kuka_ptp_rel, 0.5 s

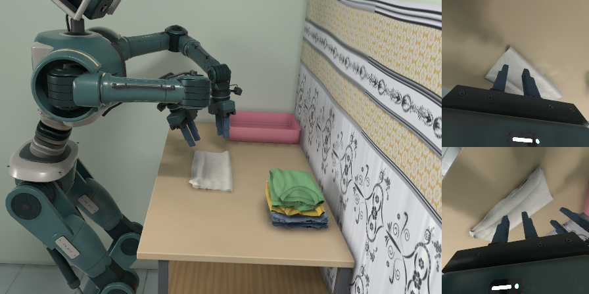R joints 90 0 -101 108 -118 86 -39, 373 84 88, 42 4 -91, 44 86 24, 27. L joints 99 41 -108 104 88 -71 -89, 475 157 90, 13 -5 -99, 45 -89 10, 30. Torso joints 338. Base. Camera 341 -1385 646, 8 93 -37, 100 -6 6

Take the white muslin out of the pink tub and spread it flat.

R: PTP_REL {A1 -0.09, A2 -11.03, A3 -2.88, A4 -14.47, A5 1.99, A6 -3.44, A7 -18.78}
L: PTP_REL {A1 -2.40, A2 -2.74, A3 -0.67, A4 -8.66, A5 5.96, A6 -1.74, A7 -24.11}
